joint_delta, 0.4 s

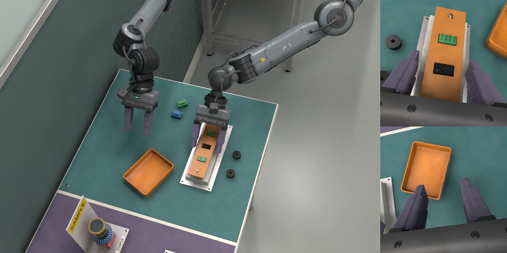R joints 12 28 8 95 -56 -62 -116, 579 -419 137, 57 -10 -81, -18 -98 0, 48. L joints 45 -18 -86 45 8 -55 -108, 572 -219 56, 74 -12 -66, -17 -99 0, 68. Torso joints 549. Base. Camera 1259 -64 1302, -51 -15 -85, -15 98 -8

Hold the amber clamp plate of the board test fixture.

R500500501500499500500500 L500497500495499502501470 B500500500
